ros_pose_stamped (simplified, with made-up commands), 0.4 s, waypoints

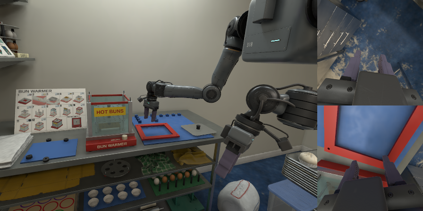R 454 -455 123, 7 -2 -100, -65 75 -6, 56. L 296 224 208, 34 0 -94, -67 -70 -25, 42. Base. Camera 532 610 482, -12 -96 -25, -99 11 5
right_pose: {position: {x: 0.4540, y: -0.4552, z: 0.1231}, orientation: {x: -0.350, y: 0.936, z: -0.022, w: 0.028}}
right_gripper: {position: 0.0559}
left_pose: {position: {x: 0.2962, y: 0.2243, z: 0.2080}, orientation: {x: -0.907, y: 0.384, z: -0.160, w: 0.069}}
left_gripper: {position: 0.0418}
base: {forward: 0.0000, left: 0.0000, turn_left: 0.000}

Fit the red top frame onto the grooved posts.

right_pose: {position: {x: 0.4374, y: -0.4725, z: 0.0895}, orientation: {x: -0.351, y: 0.936, z: -0.001, w: 0.001}}
left_pose: {position: {x: 0.2963, y: 0.2242, z: 0.2080}, orientation: {x: -0.907, y: 0.384, z: -0.160, w: 0.069}}
base: {forward: 0.0000, left: 0.0002, turn_left: 0.000}
